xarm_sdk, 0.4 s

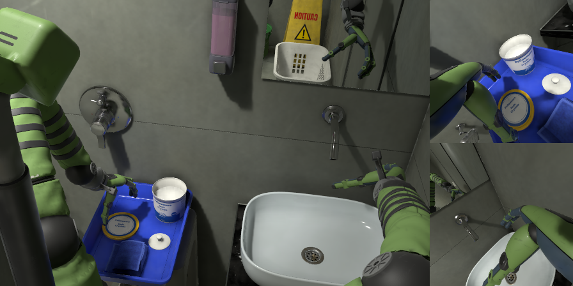R 727 -16 1118, 12 78 -61, 98 -17 -3, 118, tips 15 -28 141, 23 110 144, 6 110 144. L 349 530 788, 1 0 -100, -91 -41 0, 118, tips 16 18 143, 24 -122 140, 6 -124 144. Camera -119 -510 1877, 51 63 -59, 80 -60 4
right.set_servo_cartesian([727.3, -16.2, 1118.1, -177.4, -52.1, 78.0])
right.set_gripper_position(850)
right.move_thumb(15.1, -27.7, 140.8)
right.move_index(23.2, 110.2, 143.8)
right.move_middle(6.2, 110.4, 143.8)
left.set_servo_cartesian([349.1, 529.9, 787.9, -179.7, -0.4, -65.5])
left.set_gripper_position(850)
left.move_thumb(16.0, 17.6, 142.8)
left.move_index(24.1, -122.0, 139.9)
left.move_middle(6.3, -124.2, 143.5)

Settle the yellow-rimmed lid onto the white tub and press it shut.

right.set_servo_cartesian([727.4, -16.2, 1118.0, -177.5, -52.2, 78.1])
left.set_servo_cartesian([347.7, 529.1, 740.9, -180.1, -0.3, -66.1])
left.move_thumb(15.9, 17.7, 142.7)
left.move_index(24.2, -122.2, 139.8)
